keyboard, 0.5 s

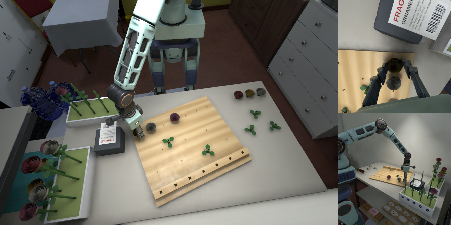R -184 689 328, 0 100 0, -67 0 75, 50. Base. Camera 1524, -4 85 53, 100 5 0

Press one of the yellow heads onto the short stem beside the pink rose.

> a1 r17 w1 x7
